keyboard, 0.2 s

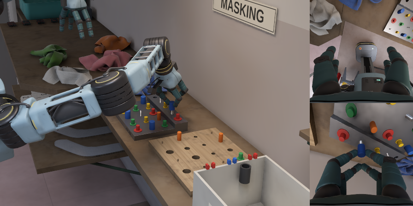R 65 584 1377, 27 90 34, -78 0 62, 12, tips 18 -14 130, 19 15 131, -19 6 127, -19 -6 127. L -279 396 1555, 0 100 0, 67 0 -74, 112, tips 19 66 131, 19 -66 131, -19 -66 131, -19 66 131. Base. Camera 667, 0 40 92, 100 0 0

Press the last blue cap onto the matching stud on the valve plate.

R> f8 x12
